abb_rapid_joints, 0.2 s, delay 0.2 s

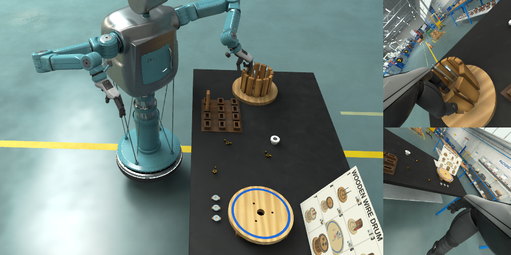R joints 93 107 -64 133 -92 72 -151, 358 -419 1103, 0 0 -100, 100 0 0, 96, tips 15 -12 123, 21 106 124, 4 106 125. L joints 123 67 -125 126 54 -84 107, 460 360 982, 0 0 -100, -73 -69 0, 16, tips 15 -25 124, 15 -69 126, 7 -43 71. Torso joints 305. Base. Camera 1451 -1032 2157, -51 51 -69, 69 72 2
T_ROB_R: MoveAbsJ [93.0,106.6,-64.5,132.8,-91.8,71.9,-151.0], vmax, fine, tool0;
T_ROB_R: g_MoveTo 96.0;
T_ROB_R: Set_thumb [15.0,-11.9,123.1];
T_ROB_R: Set_index [21.2,105.6,124.2];
T_ROB_R: Set_middle [4.1,106.2,125.3];
T_ROB_L: MoveAbsJ [122.7,66.6,-125.1,126.3,54.5,-83.7,107.1], vmax, fine, tool0;
T_ROB_L: g_MoveTo 15.7;
T_ROB_L: Set_thumb [14.7,-25.0,124.3];
T_ROB_L: Set_index [15.0,-68.5,125.6];
T_ROB_L: Set_middle [6.7,-43.0,70.8];
Set_torso [304.6];
Set_base [0.0,0.0,0.0];

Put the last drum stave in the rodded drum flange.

T_ROB_L: MoveAbsJ [125.1,66.3,-122.9,126.8,57.9,-86.2,105.5], vmax, fine, tool0;
T_ROB_L: g_MoveTo 16.4;
T_ROB_L: Set_thumb [14.8,-24.2,124.3];
T_ROB_L: Set_index [14.7,-68.2,125.6];
T_ROB_L: Set_middle [6.2,-43.0,72.7];
Set_base [0.2,-0.1,0.0];
